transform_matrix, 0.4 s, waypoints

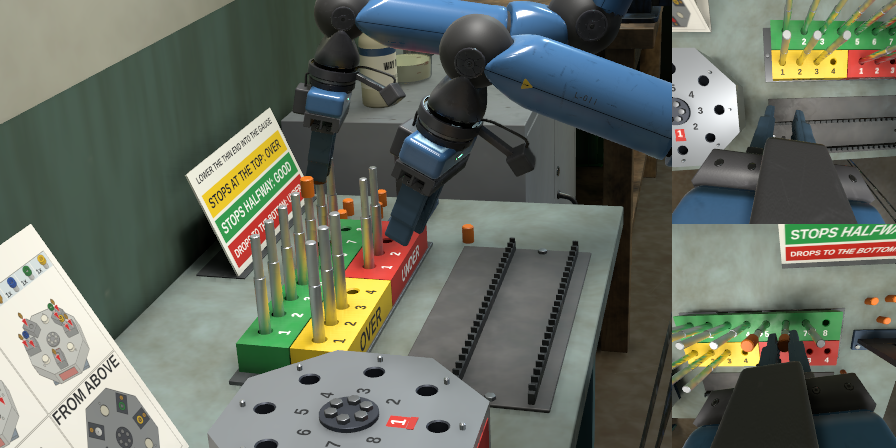R 588 -105 171, 23 1 -97, 5 -100 0, 17. L 419 175 203, 39 -12 -91, -30 -95 0, 28. Base. Camera 219 1328 681, 22 -90 -37, -98 -21 -8
right matrix: 0.973 0.049 0.225 0.588 0.048 -0.999 0.012 -0.105 0.225 -0.001 -0.974 0.171; gripper: 0.017
left matrix: 0.872 -0.299 0.387 0.419 -0.272 -0.954 -0.122 0.175 0.406 0.001 -0.914 0.203; gripper: 0.028
base: 0.000 0.000 0.000

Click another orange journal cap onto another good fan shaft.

right matrix: 0.975 0.049 0.216 0.588 0.048 -0.999 0.009 -0.105 0.217 0.002 -0.976 0.172; gripper: 0.032
left matrix: 0.872 -0.299 0.388 0.419 -0.272 -0.954 -0.122 0.175 0.406 0.001 -0.914 0.203
